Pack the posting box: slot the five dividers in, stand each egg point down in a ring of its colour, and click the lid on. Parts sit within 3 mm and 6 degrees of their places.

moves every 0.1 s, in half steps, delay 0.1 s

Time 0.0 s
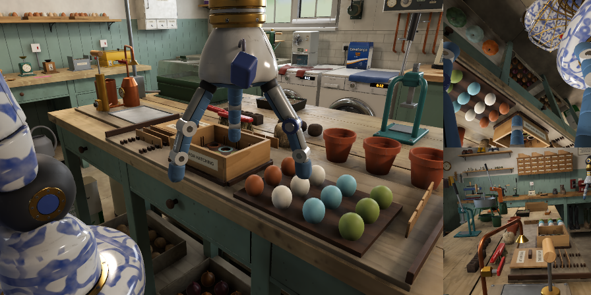C521 R504538342499600501412499548142t500418647i571541647m429541647e424474333

hold
R500504500500508500500t500506500i495497500m505497500
R500508500500522500500t500512500i490494500m510494500
R500514500500538500500t500511500i490494500m510494500
R500518500498548499500t500509499i491495499m509495499
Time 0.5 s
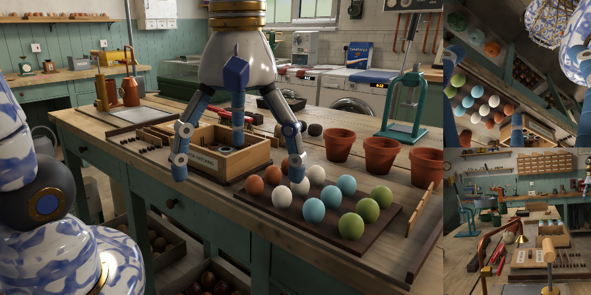C521 R504540342499600501420499561126t500429647i561535647m439535647e424473334

R500518500498548499500t500506500i491495500m509495500
R500514500500538500500t500505500i490495500m510495500
R500508500500524500500t500506500i490494500m510494500
Rt500507500i490494500m510494500
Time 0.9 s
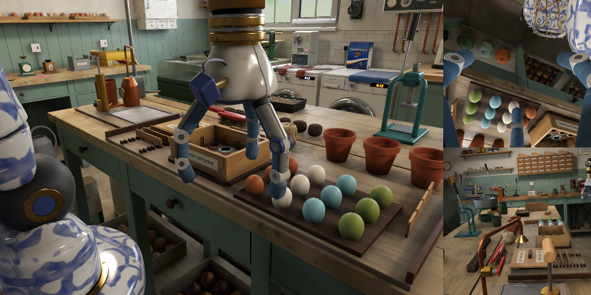C521 R504543342500600500440500580103t500437647i550529647m450529647e424473336

Rt500508500i490494500m510494500
Rt500508500i490494500m510494500
Rt500508500i490494500m510494500
Rt500508500i490494500m510494500
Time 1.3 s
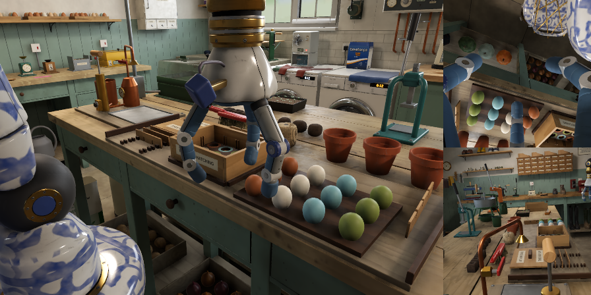C521 R504543342500600500441500581078t500447647i538522647m462522647e424473336

Rt500508500i489494500m511494500 B506495501
Rt500511500i489494500m511494500 B517486503
Rt500512500i489494500m511494500 B529477506
Rt500512500i489494500m511494500 B536471508
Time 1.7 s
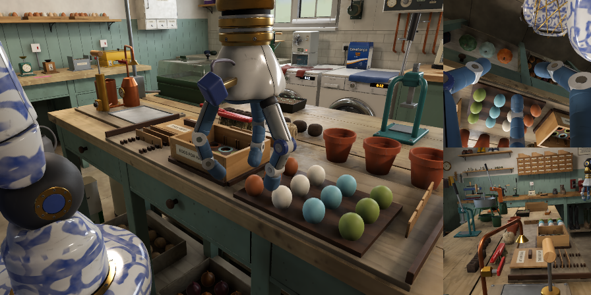C521 R511543346500600500440500580050t500460647i525515647m475515647e431473339

Rt500512500i489494500m511494500 B537470508
Rt500513500i495497500m505497500 B532474506
Rt500513500i496497500m504497500 B522483504
Rt500510500i498499499m502499499 B510493502
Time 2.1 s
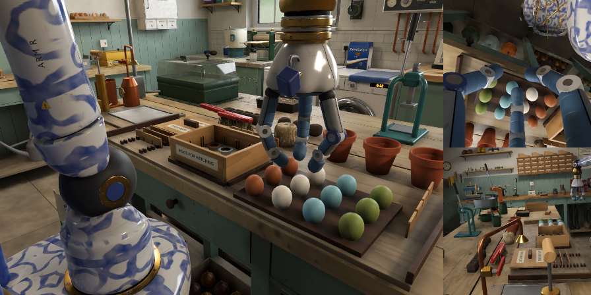C521 R527543354499600500438500579026t500476647i517510647m483510647e447473346

Rt500508497i487492494m513492494
Rt500502500i499499500m501499500
Rt500506498i494497497m506497497
Rt500513494i487493492m513493492
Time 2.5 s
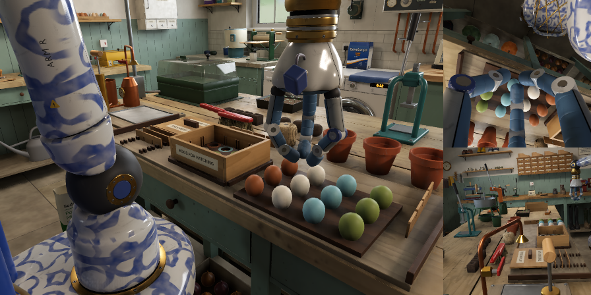C521 R527543354500600500438500579012t500483646i511506645m489506645e447473346

Rt500501500i501501500m499501500
Rt500495503i508504504m492505504
hold
hold
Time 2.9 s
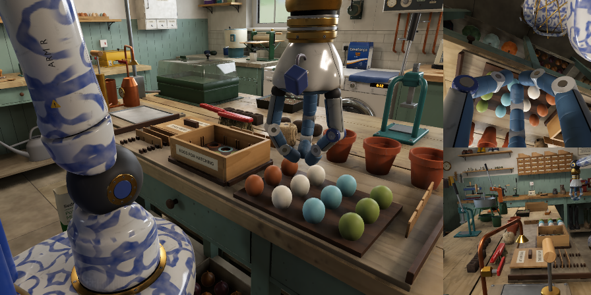C521 R527543354500600500438500579015t500484646i513507646m487508646e447473346

R528514514500498500500m498501501
R559528530500496500500i501501500
R589544547500494500500
R604552554500492500500
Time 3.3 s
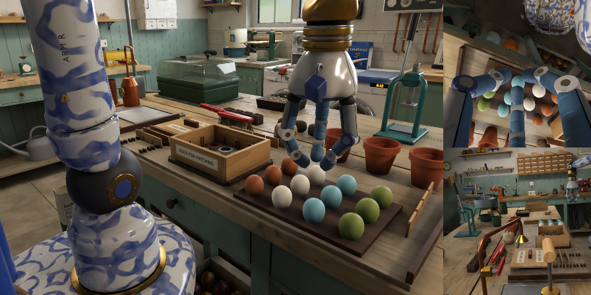C521 R537548360499600500436499577018t500483647i515508646m485509647e458472356

R613556556498492499500
R614558558500492497500
R613558556501492498500
R613558556503492497500
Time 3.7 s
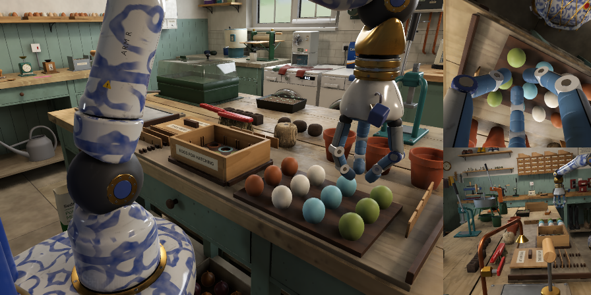C521 R560560372498600499432499573018t500483647i515509646m485509647e483478379

R614560558503492497500
R613558559501492496500
R613558559500490497500
R610556557501490498500
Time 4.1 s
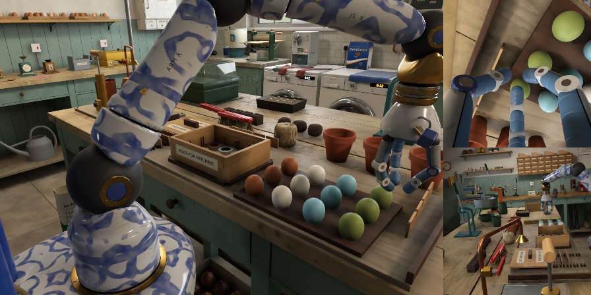C521 R584571384499600499428500569018t500483647i515509646m485509647e505494388

R592550546
R567538535503496497500
R537520522
hold
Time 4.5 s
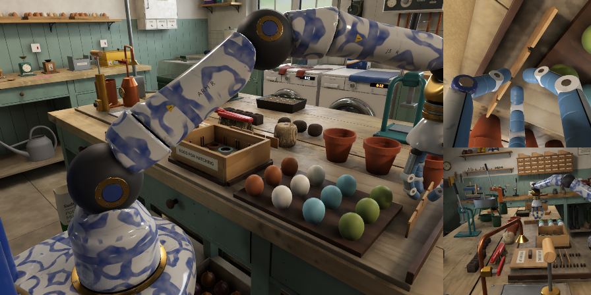C521 R598579392499600499425500566018t500483647i515509646m485509647e519509389

hold
hold
R499502507
R498508511
